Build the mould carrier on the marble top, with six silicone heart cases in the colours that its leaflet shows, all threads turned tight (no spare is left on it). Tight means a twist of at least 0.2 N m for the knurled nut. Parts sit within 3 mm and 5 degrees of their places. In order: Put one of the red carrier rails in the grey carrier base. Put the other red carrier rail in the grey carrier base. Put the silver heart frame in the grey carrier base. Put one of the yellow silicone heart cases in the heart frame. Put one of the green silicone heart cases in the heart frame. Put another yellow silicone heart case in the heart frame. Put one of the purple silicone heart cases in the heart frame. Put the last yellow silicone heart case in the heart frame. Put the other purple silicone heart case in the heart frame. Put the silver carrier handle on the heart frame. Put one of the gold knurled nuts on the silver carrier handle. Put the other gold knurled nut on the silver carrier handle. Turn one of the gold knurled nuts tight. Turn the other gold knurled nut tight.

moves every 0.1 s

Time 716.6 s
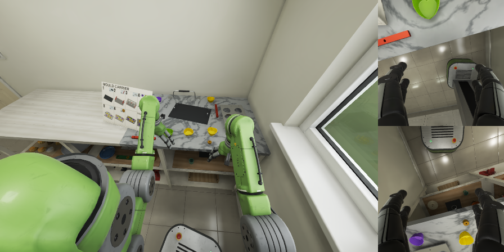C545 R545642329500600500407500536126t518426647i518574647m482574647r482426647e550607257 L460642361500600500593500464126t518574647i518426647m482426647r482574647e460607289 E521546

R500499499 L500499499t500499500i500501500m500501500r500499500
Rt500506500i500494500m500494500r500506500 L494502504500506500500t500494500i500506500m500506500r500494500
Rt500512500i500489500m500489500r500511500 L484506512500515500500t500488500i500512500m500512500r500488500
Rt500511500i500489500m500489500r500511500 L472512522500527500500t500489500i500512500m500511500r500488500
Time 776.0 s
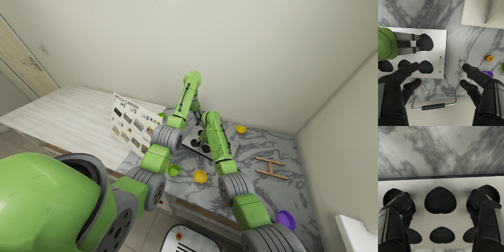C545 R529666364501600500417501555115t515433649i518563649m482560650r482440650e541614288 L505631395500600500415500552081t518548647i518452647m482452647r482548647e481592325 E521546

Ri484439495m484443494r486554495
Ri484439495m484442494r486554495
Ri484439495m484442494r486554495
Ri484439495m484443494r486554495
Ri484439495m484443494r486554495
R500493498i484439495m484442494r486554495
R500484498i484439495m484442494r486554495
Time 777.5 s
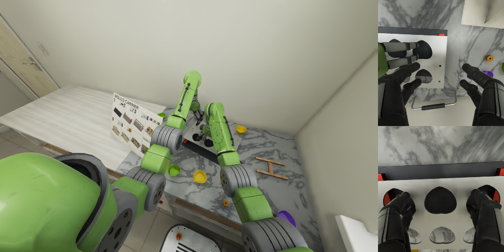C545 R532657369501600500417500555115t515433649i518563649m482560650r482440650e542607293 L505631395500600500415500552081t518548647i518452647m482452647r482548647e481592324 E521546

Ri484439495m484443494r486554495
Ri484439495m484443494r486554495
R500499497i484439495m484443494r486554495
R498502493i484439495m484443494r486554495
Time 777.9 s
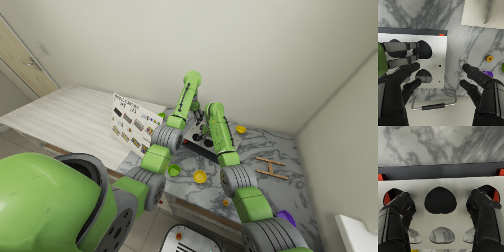C545 R532657369501600500417500555115t515433649i518563649m482560650r482440650e542608293 L505631395500600500415500552081t518548647i518452647m482452647r482548647e481592325 E521546

R495505489500500500500i484439495m484443494r486554495
R493507487i484439495m484443494r485554495
R494505488i484439495m484443494r485555495
R496503491i484439495m484443494r485555495
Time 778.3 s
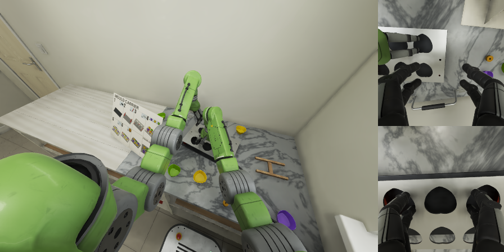C545 R529660365500600500417500555115t515433649i518563649m482560650r482440650e541611289 L505631395500600500415500552081t518548647i518452647m482452647r482548647e481592325 E521546

R499500496500500500500i484439495m484443494r485555495
R500502499i484439495m484443494r485555495
R501505499i484439494m484443493r485555494
R501507498i484439494m484443493r485555494
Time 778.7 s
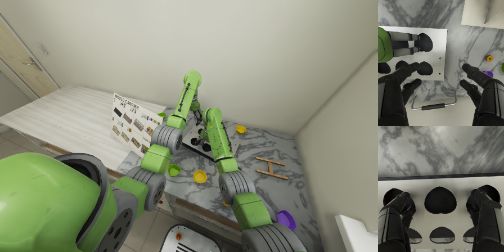C545 R529662364500600499417501555115t515433649i518563649m482560650r482440650e541612289 L505631395500600500415500552081t518548647i518452647m482452647r482548647e481592325 E521546

R501507498i484439495m484443494r485555495
R501507498i484439495m484443494r485554495
R501507498i484439495m484443494r485555495
Ri484439495m484443494r485555495
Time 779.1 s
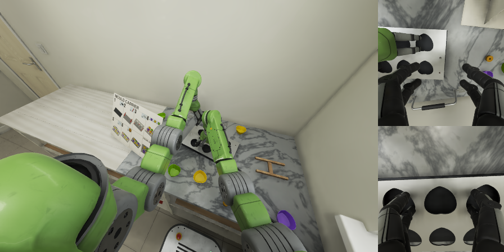C545 R529665364501600500417501555115t515433649i518563649m482560649r482440650e541613289 L505631395500600500415500552081t518548647i518452647m482452647r482548647e482592325 E521546

Ri484439495m484443494r485554495
Ri484439495m484443494r485554495
Ri484439495m484443494r485554495
Ri484439495m484443494r485555495
R501501498i484439495m484443494r485555495
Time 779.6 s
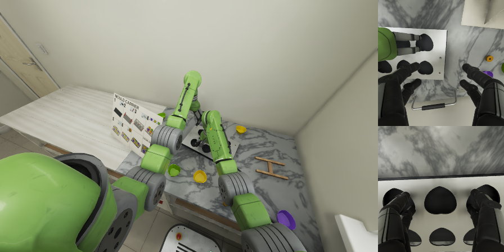C545 R529665365501600500417501555115t515433649i518563649m482560649r482440650e541614289 L505631395500600500415500552081t518548647i518452647m482452647r482548647e482592325 E521546

R502499499i484439495m484443494r485555495
R501499499i484439495m484443494r485555495
R500500499i484439495m484443494r485555495
R499500498i484439495m484443494r485555495
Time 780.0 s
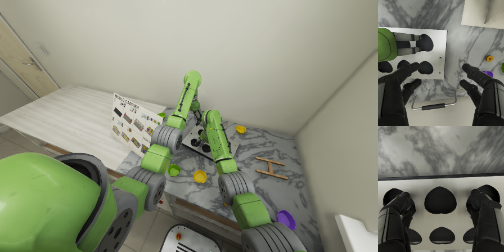C545 R529665365501600500417501555115t515433649i518563649m482560650r482440650e541613289 L505631395500600500415500552081t518548647i518452647m482452647r482548647e482592325 E521546

R499500497i484439495m484443494r485555495
R500497497i484439495m484443494r485555495
R501497496i484439495m484443494r485555495
Ri484439495m484443494r485555495
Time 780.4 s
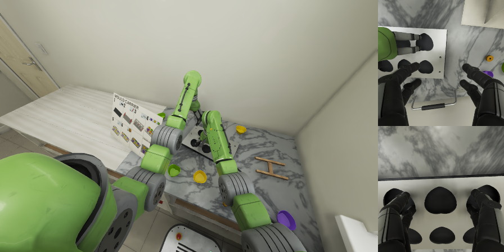C545 R529665364500600499417501555115t515433649i518564649m482560650r482440650e541614288 L505631395500600500415500552081t518548647i518452647m482452647r482548647e481592324 E521546

R502498497i484439494m484443493r485555494
Ri484439495m484443494r485555495
R502498498i484439495m484443494r485555495
Ri484439495m484443494r485555495
R502497499i484439494m484443493r485555494
R501497499i484439494m484443493r485555494
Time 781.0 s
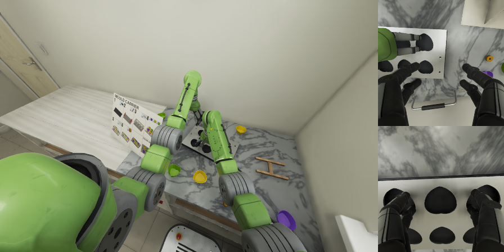C545 R529665364500600499417501555115t515433649i518564649m482560650r482440650e541614289 L505631395500600500415500552081t518548647i518452647m482452647r482548647e482592324 E521546

R500498499i484439495m484443494r485555495
R500498498i484439495m484443494r485555495
Ri484439495m484443494r485555495
R501499497i484439495m484443494r485555495
R501500497i484439495m484443494r485555495
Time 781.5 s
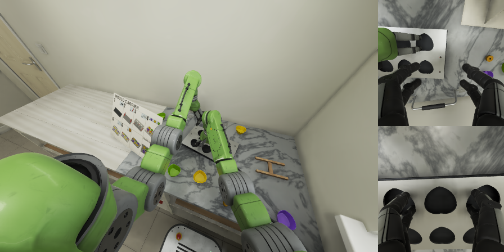C545 R529665364500600499417501555115t515433649i518564649m482560650r482440650e541614289 L505631395500600500415500552081t518548647i518452647m482452647r482548647e481592324 E521546

Ri484439495m484443494r485555495
R501500498i484439495m484443494r485555495
Ri484439495m484443494r485555495
Ri484439495m484443494r485555495
R501500498t505534504i492450499m492453498r493545499
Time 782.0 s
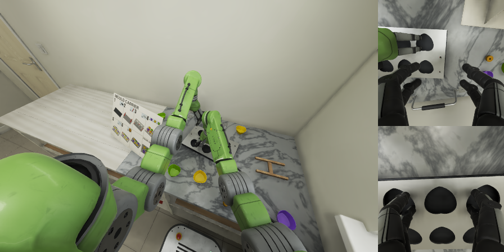C545 R529666364500600499417501555115t515433649i518564649m482560650r482440650e541614289 L505631395500600500415500552081t518548647i518452647m482452647r482548647e482592325 E521546

Rt503511503i496484503m497485502r497514502
Rt500499500i500501500m500501500r500499500
Rt500499500
Rt500499500i500501501m500501501r500499501
Rt501499500m500501501r500499501
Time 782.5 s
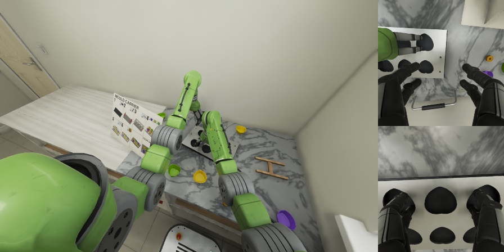C545 R529666364500600500417501555122t514430648i518568649m482565649r482436650e541614289 L505631395500600500415500552081t518548647i518452647m482452647r482548647e481592325 E521546

Rt501497500r500499501
hold
Rt500498500i500497501m500499501r500500501
hold
Rt500501500i500496501
